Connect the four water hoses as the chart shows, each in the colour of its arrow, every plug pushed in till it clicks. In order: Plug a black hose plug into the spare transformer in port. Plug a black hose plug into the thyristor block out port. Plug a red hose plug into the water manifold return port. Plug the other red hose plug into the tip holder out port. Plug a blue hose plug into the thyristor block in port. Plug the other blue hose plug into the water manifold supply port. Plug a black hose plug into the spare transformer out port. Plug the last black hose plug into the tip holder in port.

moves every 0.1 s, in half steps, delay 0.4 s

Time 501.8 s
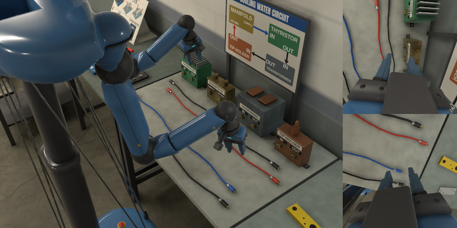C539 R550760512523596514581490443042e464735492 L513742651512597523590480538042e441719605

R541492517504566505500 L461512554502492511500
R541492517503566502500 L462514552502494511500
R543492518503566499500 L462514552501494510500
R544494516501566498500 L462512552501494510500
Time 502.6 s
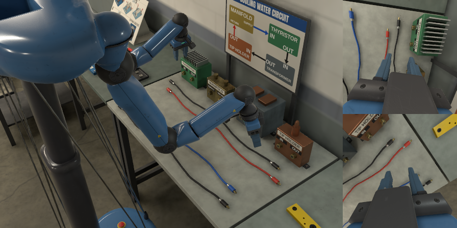C539 R570757520525597498493500400042e484729500 L496749675494596526588493546042e438717614

R540494516497564493500 L463512550503494507500
R535494512498556496500 L468512543504494505500
R530496512498546496500 L475508536
R525496509498536496500 L480506528502498501500
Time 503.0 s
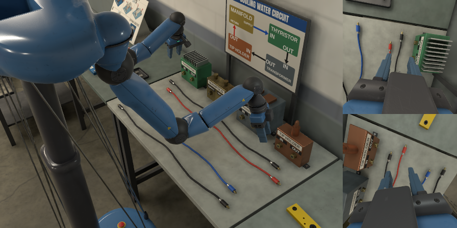C539 R579756523524596483445499416042e494723506 L487752687486595526586499551042e437714620

R521498508499524497500 L485504519502498501500
R511498505500512500500 L492500509
hold
R500498500
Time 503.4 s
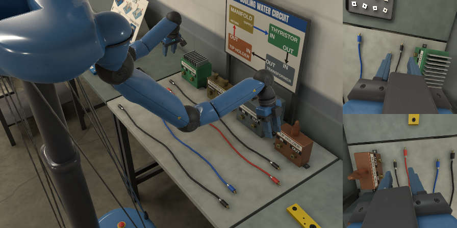C539 R587755526519594473419500442042e503716512 L482755695483595527585500553042e436713624

hold
hold
hold
R500504500 L500504500
R500514500e497514501 L500514500e498516499
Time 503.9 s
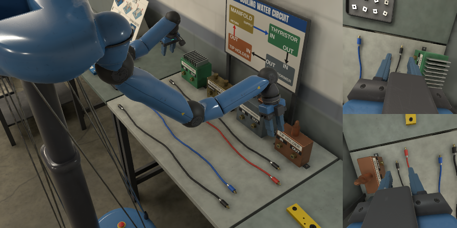C539 R588755527517594472416500446042e505714513 L481755696482594528584500554042e436713624

R500526500e497532501 L498528499e498532499
R500538500e497542501 L500540500e498542499
R500548500e497544501 L502548501e498544499
R500554500e497544501 L500554500e498544499
R500548500e497542501 L500546500e498542499
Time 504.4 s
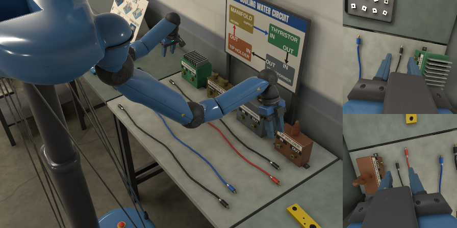C539 R588758527517594472416500446042e505717513 L481758696482594528584500554042e436716624

R498540499e497542501 L500538500e498542499
R498538499e497542501 L498538499e498542499
R500540500e500542500 L498540499e498542499
R500540500e500542500 L500542500e498542499
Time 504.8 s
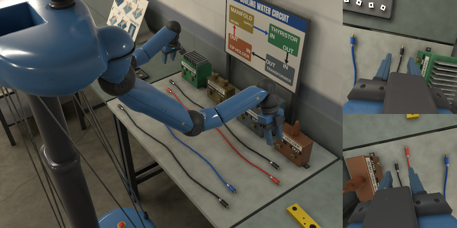C539 R588770527517594472416500446042e505727513 L481770697482594528584500554042e436726624

R500538500e500542500 L500540500e500542500
R500536500e500542500 L500536500e500542500
R500530500e500542500 L500528500e500542500
R500516500e500526500 L500516500e500526500
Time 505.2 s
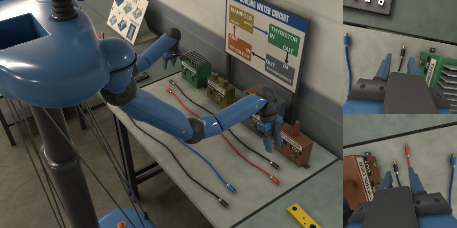C539 R588779527517594472416500446042e505736513 L481779696482594528584500554042e435735624

hold
hold
hold
L498500499
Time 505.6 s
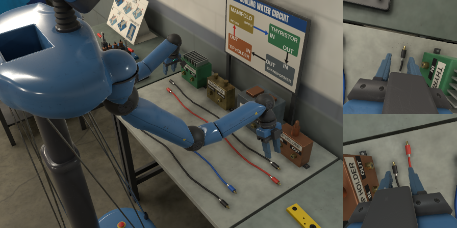C539 R588785527517594472416500446042e505744513 L481785696482594528584500554042e436743624

hold
R505510503 L505510503
R514524511 L511526509
R518542516498500499500 L515544514
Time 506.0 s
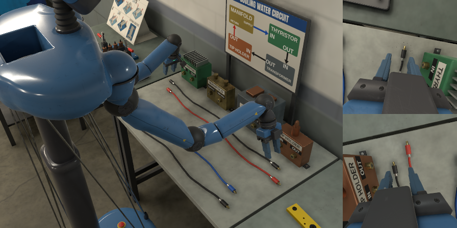C539 R588785527517594472416500446042e505744513 L481785696482594528584500554042e436743624

R518556513 L514558511
R512560510501500498500 L509560508
R506556506 L505554503
R502544501 L502542501
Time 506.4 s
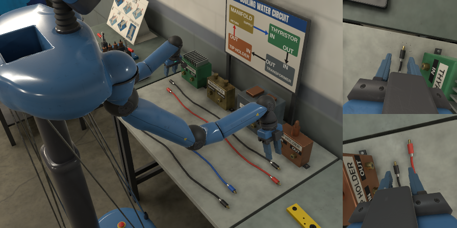C539 R591791529517594471416499447042e507742514 L483791698482594528584501554042e437741626

R498530499 L498530499
R498518499 L498518499
R498508499 L500508500
L500502500
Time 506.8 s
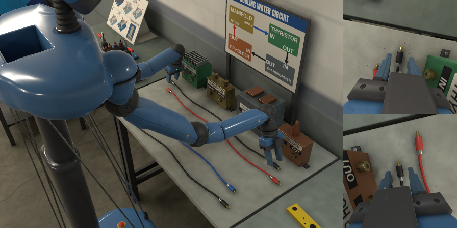C539 R593803530518594472415500447042e509740515 L484803699482594528584501554042e439739627

hold
R500500500
hold
hold
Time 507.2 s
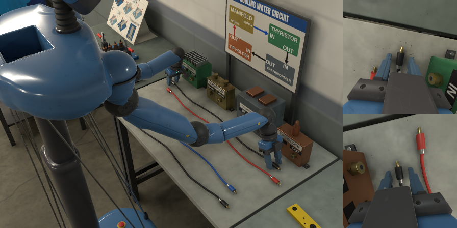C539 R593805530518594472415500447042e509740515 L484805699482594528584500554042e439739627

R500500500500500500460 L498500499501500498460
R500500500500500500460 L500500500501500498460
R500498500500500500460 L500500500500500500460
R500498500500500500460
L500498500500500500471
R498500499
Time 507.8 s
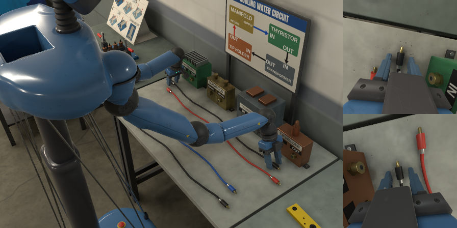C539 R593805530518594472416500447039e509740515 L484805699483594528584500554042e438740626

L498500499
hold
R496488500500498500500 L497488498500502500500
R488468500 L491466492
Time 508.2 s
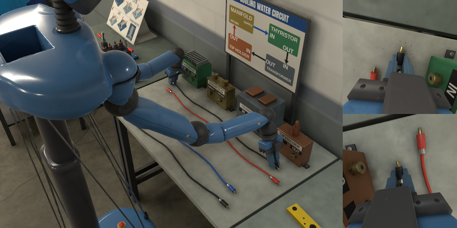C539 R593805530518594472416500447016e509740515 L484805699483594528584500554016e438740627

R479450503500490500500 L487456487500510500500
R470440507500476500500 L488460485501524503500
R467440515501466498500 L491466487501534503500
R466446524500464500500 L496470488499536502500
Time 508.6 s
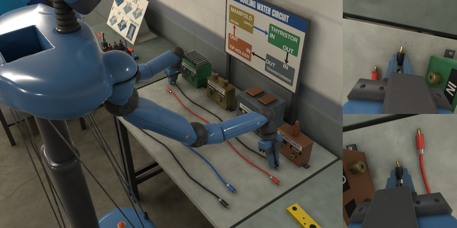C539 R592802530519594472416500446016e507742515 L483802699483594528585499553016e437742625

R465454532500466500500 L498472489499534502500
R465462540500466500500 L500474488499534502500
R462468545500464500500 L501474487499534502500
R463474547501464498500 L501476484501534503500
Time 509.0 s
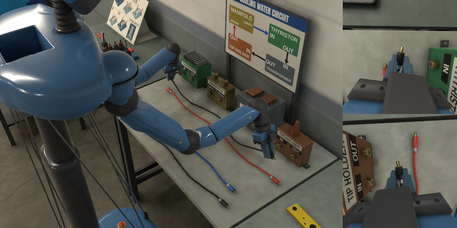C539 R585789534525594478431502428016e499749513 L481794696489594532595500532016e432747621

R463478550501464498500 L503476481501536503500
R462484552502466501500 L504478479499536502500
R463488555502466501500 L508480479499534502500
R464492557502464501500 L512484477499534502500
